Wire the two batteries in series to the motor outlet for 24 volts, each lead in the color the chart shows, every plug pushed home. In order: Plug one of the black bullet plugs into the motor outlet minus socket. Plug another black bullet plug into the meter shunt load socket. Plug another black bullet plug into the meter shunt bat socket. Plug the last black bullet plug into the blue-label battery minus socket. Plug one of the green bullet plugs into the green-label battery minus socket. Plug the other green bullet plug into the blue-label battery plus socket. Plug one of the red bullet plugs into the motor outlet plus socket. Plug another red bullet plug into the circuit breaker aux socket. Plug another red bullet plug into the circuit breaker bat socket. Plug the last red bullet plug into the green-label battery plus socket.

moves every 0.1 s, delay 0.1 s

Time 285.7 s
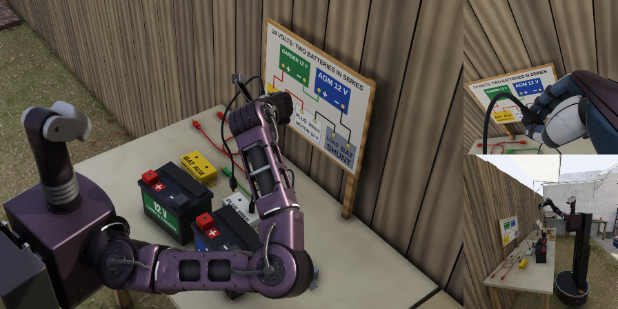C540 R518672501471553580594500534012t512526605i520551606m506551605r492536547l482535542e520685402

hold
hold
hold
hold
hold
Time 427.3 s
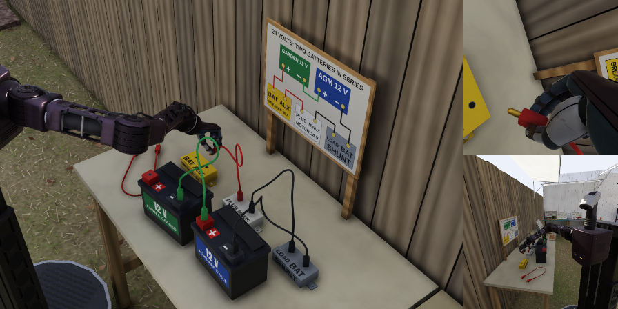C540 R487791606537589474560498580012t512526604i520551605m506550605r492536547l482535543e437724540

R495491508494490482500
R491493507493490482500
R487495506491489483500
R484497505490489484500
R481501504490489485500
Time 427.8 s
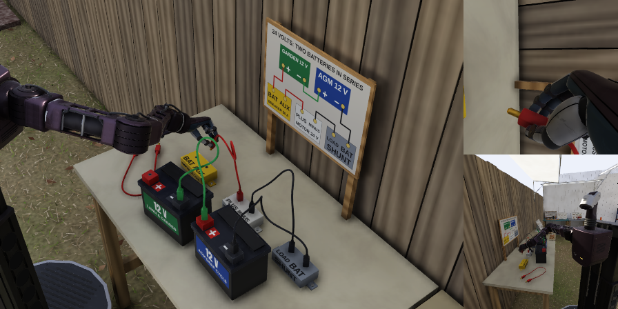C540 R485786609565571473544493590012t512526604i521551605m505550605r491536547l482535543e437724541

R480506504490489486500
R482512503491491489500
R486518502493494492500
R491517501496497496500
hold
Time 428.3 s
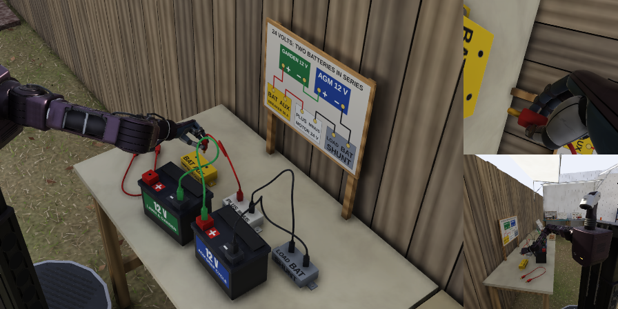C540 R478791611581554475530499596012t512526604i521551605m505550605r491536547l482535543e438727544

hold
R499500500
hold
hold
hold
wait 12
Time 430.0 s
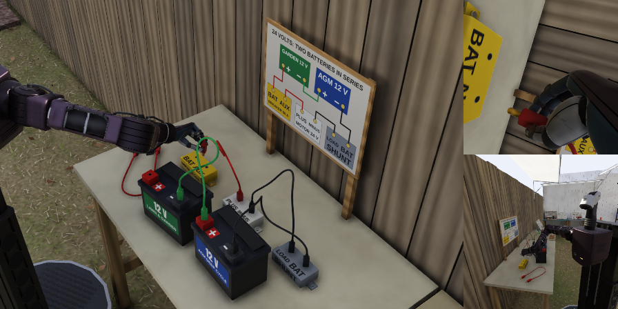C540 R478793611581553475529500596012t512526604i521551605m505550605r491536547l482535543e439728545

hold
hold
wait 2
Ri498492497m499486493
hold
hold
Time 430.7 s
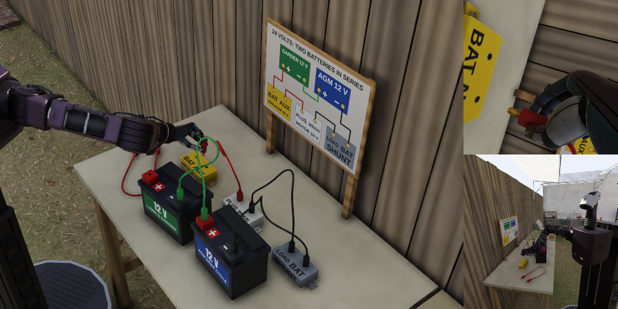C540 R478793611581553475529500596012t512526604i521551605m505550605r491536547l482535543e439728545

hold
hold
hold
hold
hold
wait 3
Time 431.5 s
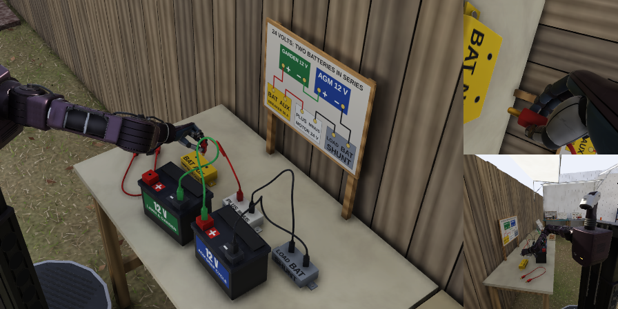C540 R478793611581553475529500596011t513526604i520551605m506550605r491536547l482535543e439728545

hold
hold
hold
hold
hold
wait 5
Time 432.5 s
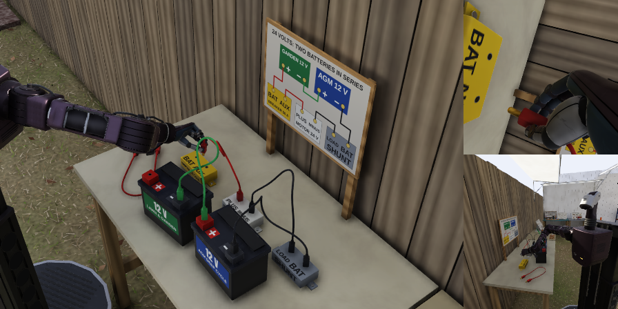C540 R478793611581553475529500596011t513526604i520551605m506549605r491536547l482535543e439728545

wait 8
Rt500521492i499493498m499486492
hold
hold
Ri499494498m496485491
hold
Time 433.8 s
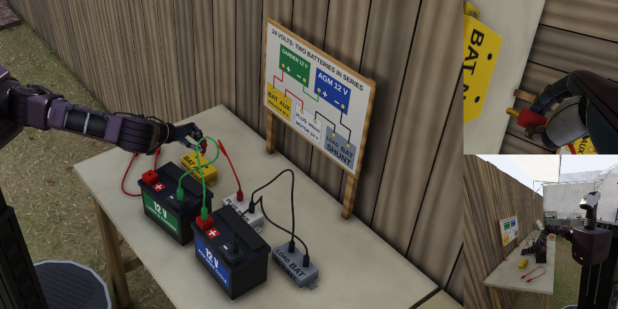C540 R477793611581553475529500596011t512525604i520550605m509549605r491536547l482535543e439728545

hold
Rt501521492m502489494
hold
hold
hold
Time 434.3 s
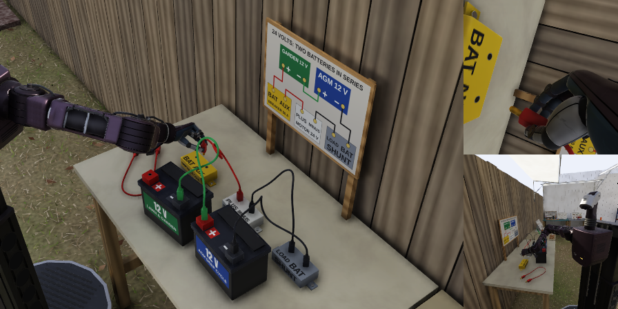C540 R478793611581553475529500596012t513525604i521551605m506549604r491536547l482535543e439728545

Rt500522492m498487493
hold
hold
Ri498492497m502489494
hold
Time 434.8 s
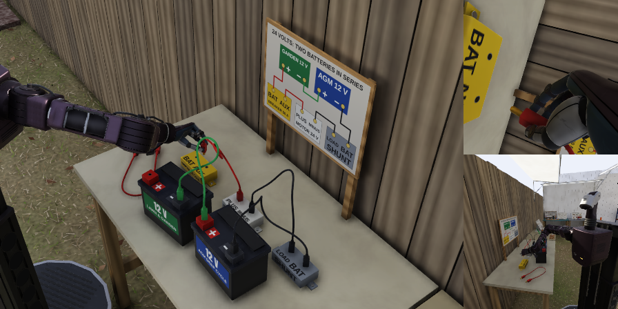C540 R478793611581553475529500596012t512525604i520551605m502548604r491536547l482535543e439728545

hold
hold
hold
R500505501498500499500
R501512502495500498500t500522492m498487494
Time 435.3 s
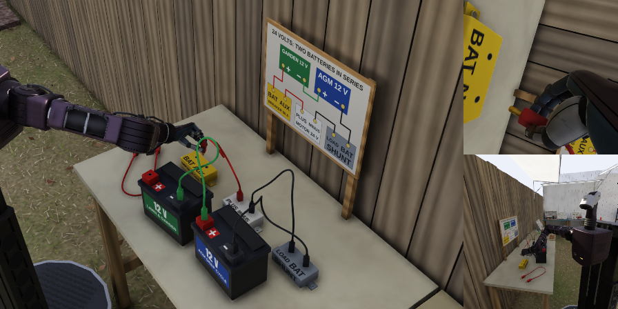C540 R478793611581553475529500596012t512525604i520550605m506549604r491536547l482535543e439728545

R502521502492500498500
R502525503490500498500
R502525502490500499500
R501520502491500499500
R500514501
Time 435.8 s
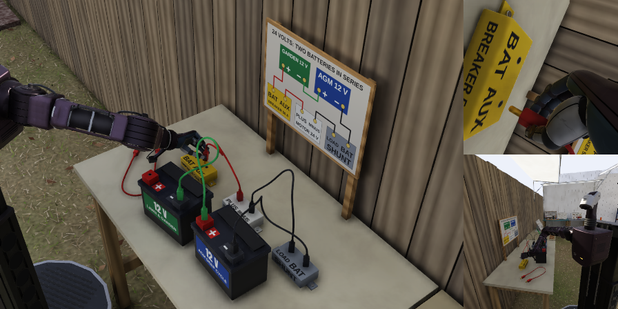C540 R479803611582547469529512595012t512525604i520550605m506549605r491536547l482535543e440732552

R499510500
R499507500
R498505500
R498505500
hold
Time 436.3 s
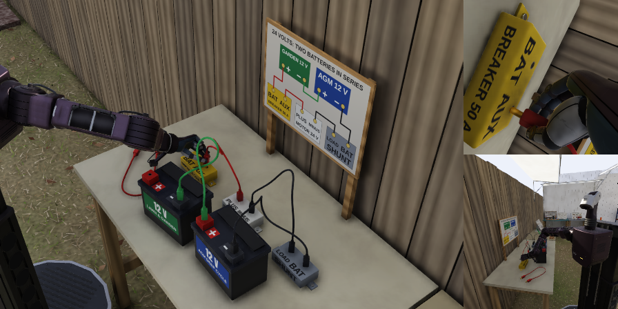C540 R479806611583546467530514594012t510525604i520550605m506549605r491536547l482535543e440735555

hold
Rt504522492i499494498m499487493
hold
hold
R498499499
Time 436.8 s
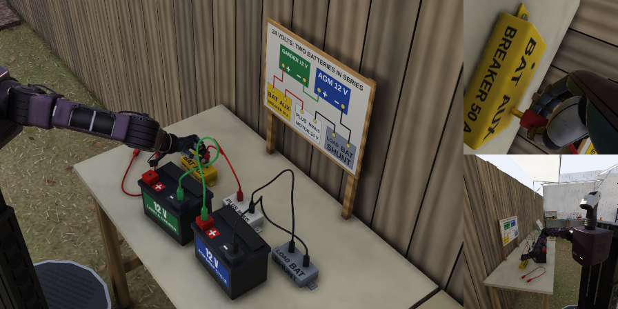C540 R479806612583546467530514594012t510525604i519550605m506549605r491536547l482535543e440735556

R499495499
R501495501499500500500
R502497503500500499500
R501501503
R500504502
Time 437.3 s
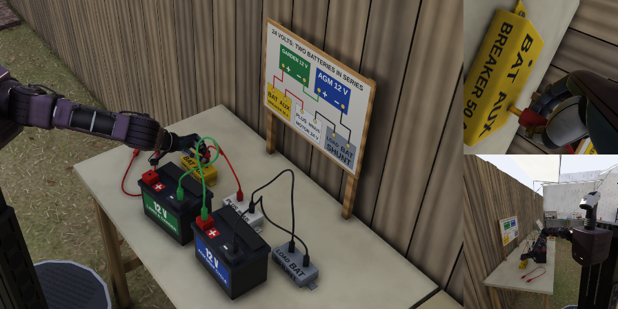C540 R480805612583546467530515594012t512525604i520550605m506549605r491536547l482535543e440734555

R500506501
R499506500
hold
R499503500t504522492m498486493
hold
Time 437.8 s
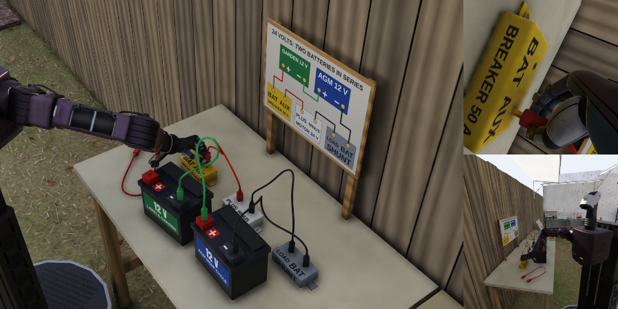C540 R480807612583545467530514594012t511525604i520550605m506549605r491536547l482535543e440735556

hold
hold
hold
Rt505522492i500495499m496486492
R498502499t506532485i499490497m496481489
R497503497t507536481i498488495m498480487
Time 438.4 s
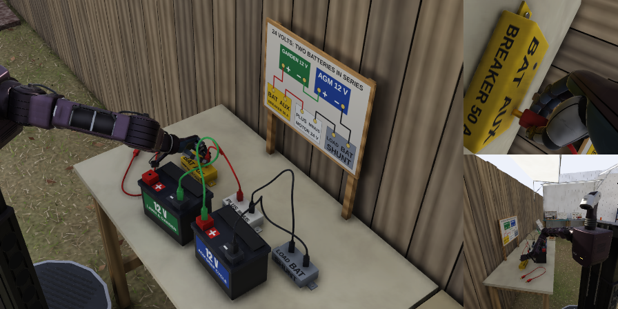C540 R480807612583545467530514594012t511525604i520550605m503549604r491536547l482535543e440736556

R498505496t508537480i497486494m502482490
R499510496m500482489
R500513497t506536481m500481489
R499513498
R500514498
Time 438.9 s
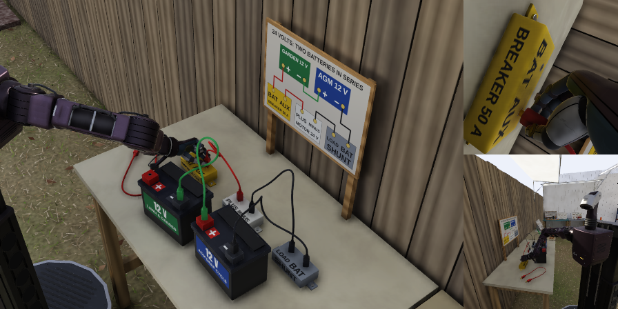C540 R479809611583545467530514595011t512526604i519551605m505548604r491536547l482535543e440736557

R501513497t506536481i498482492m500482491
R500511498
R500511498499500501500
R500509499
R499506499
